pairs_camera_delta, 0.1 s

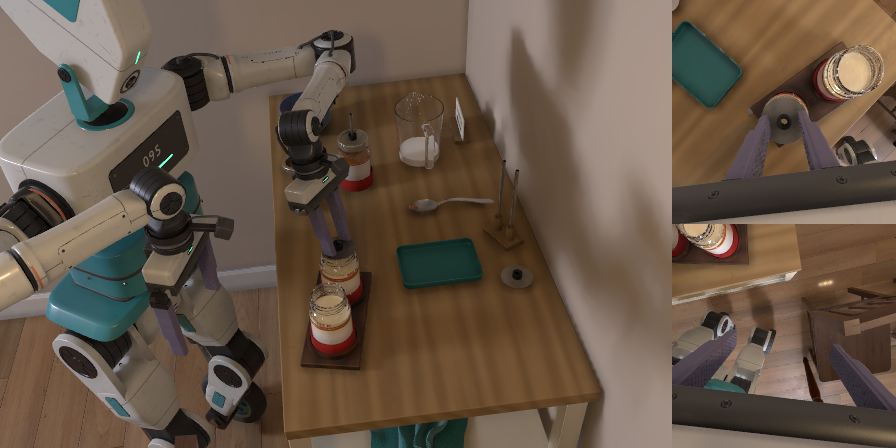R -227 147 1204, 8 73 67, -25 67 -70, 128. L 1 35 1453, 26 79 55, -57 59 -58, 40. Base. Camera 1163, -8 -73 -67

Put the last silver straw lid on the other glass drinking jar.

R: position x=+0 y=+0 z=+0 | L: position x=-4 y=-13 z=-9 rotation rx=-0.1 ry=+0.0 rz=-0.1 | base forward=+0 left=+0 turn_left=+0.0
